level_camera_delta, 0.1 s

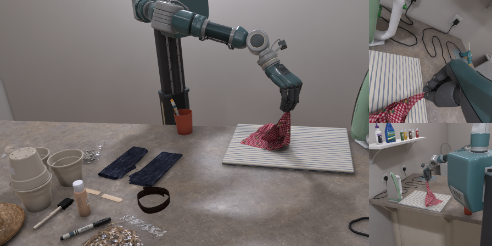R 285 470 1103, 2 100 -2, 65 -2 -76, 0, tips 13 41 125, 21 50 126, 3 48 126, -12 47 121, -28 49 109. Camera 1558, -4 41 91, 100 10 0

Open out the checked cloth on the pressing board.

R519501490495488495500t503516494i499492497m501494497r500500500l500500500
